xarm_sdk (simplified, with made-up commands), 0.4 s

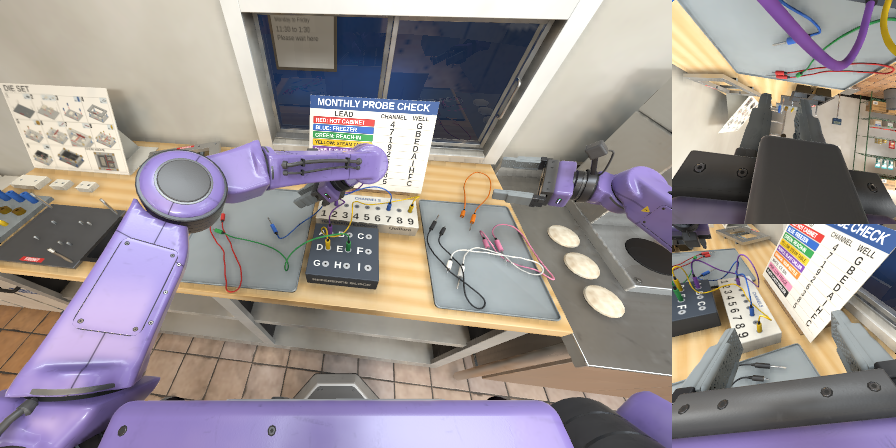R 566 -414 224, 52 81 -28, 85 -46 25, 94. L 563 89 158, 15 75 -64, -98 19 -1, 27. Base. Head 0 52. Camera 126 -1 596, 62 0 -78, 0 -100 0
right.set_servo_cartesian([565.9, -413.7, 223.7, 138.4, -67.8, 101.0])
right.set_gripper_position(850)
left.set_servo_cartesian([563.5, 89.5, 158.1, -179.4, 49.9, -100.4])
left.set_gripper_position(247)
base.move(0.0, 0.0, 0.0)
head.move(-0.1, 51.5)

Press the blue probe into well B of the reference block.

right.set_servo_cartesian([565.6, -413.2, 224.0, 138.3, -67.8, 101.1])
left.set_servo_cartesian([557.4, 112.0, 146.1, -173.0, 52.0, -112.9])
head.move(-0.1, 51.4)
